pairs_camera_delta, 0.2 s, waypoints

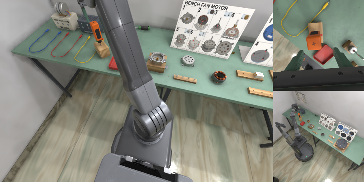R -236 -417 663, 1 51 86, 82 -50 28, 75. Base. Camera 1432, 0 -52 -86

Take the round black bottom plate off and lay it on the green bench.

position x=+43 y=+4 z=-16 rotation rx=+2.4 ry=+1.3 rz=-0.8
